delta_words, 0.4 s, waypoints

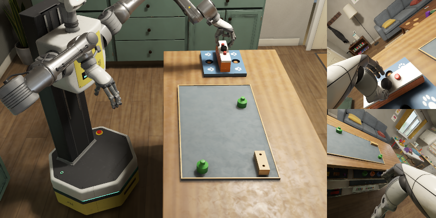R -248 856 1126, 0 100 0, 78 0 -63, 104, tips 9 -10 133, 25 112 135, 7 113 135, -11 113 131. L 312 919 1671, -1 100 1, -100 -1 -4, 44, tips 14 -21 134, 26 -81 135, 6 -81 136, -11 -43 71. Base. Camera 1052, -1 63 77, 100 2 0

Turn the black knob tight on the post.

R near 1t500500500i500500500r500500500 L right 1 tipaway 1 ccw 49 tipright 1 close 1t500501500i500501500r500500500 B500500500
